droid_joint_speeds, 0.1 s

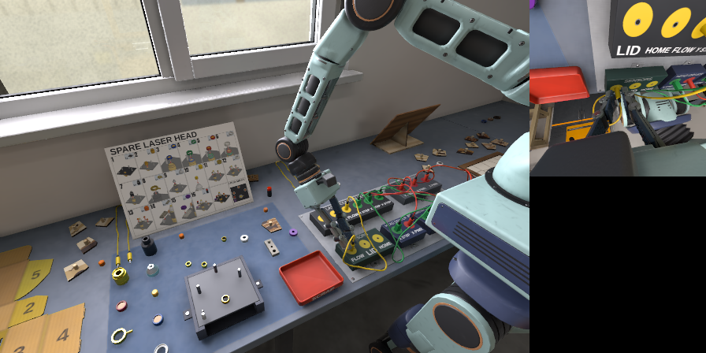R joints -39 60 -1 101 15 63 7, 229 225 58, -65 -24 -72, 33 -94 1, 19. Torso joints 453. Base. Camera -118 592 587, 76 -32 -57, -41 -91 -4

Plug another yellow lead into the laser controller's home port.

[0.02, -0.04, -0.01, -0.07, -0.02, 0.11, 0.01, 0.86, 0.000, 0.000, 0.000, 0.00]
